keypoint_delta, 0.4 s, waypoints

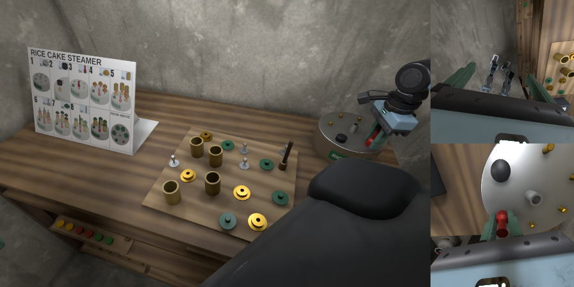R 465 433 441, 0 100 0, 10 0 99, 24. L -292 245 42, 0 100 0, 62 0 78, 110. Base. Head -36 45. Camera 536, 0 71 71, 100 0 0

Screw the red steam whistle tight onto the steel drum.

R500500501475500526525500474 L500500500 B500500500 E500500
